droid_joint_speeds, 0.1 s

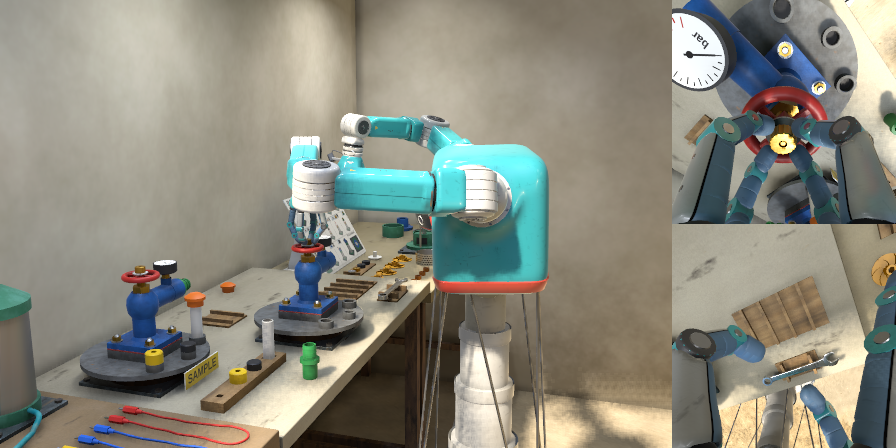R joints 71 94 -52 121 -78 90 39, 387 -378 274, 13 1 -99, -98 -13 -13, 43, tips 0 -28 111, 92 0 112, 0 28 112, -96 0 108. L joints 90 32 -64 95 -87 98 -111, 430 45 239, 1 -1 -100, -98 21 -2, 22, tips 0 18 122, 20 0 123, 0 -17 123, -16 0 122. Torso joints 449. Base. Camera 101 1750 605, 15 -97 -19, -99 -15 -2

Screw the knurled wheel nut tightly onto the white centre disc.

[0.00, 0.00, 0.00, 0.00, 0.00, 0.01, 0.01, 0.66, 0.000, 0.000, 0.000, 0.000, 0.000, 0.000, 0.000, 0.000, 0.000, 0.000, 0.000, 0.000, 0.00, 0.01, 0.00, 0.01, 0.00, 0.00, 0.00, 0.75, 0.000, -0.011, 0.008, 0.000, 0.000, 0.000, 0.000, 0.000, 0.000, -0.019, 0.000, 0.008, 0.000, 0.000, 0.000, 0.00]
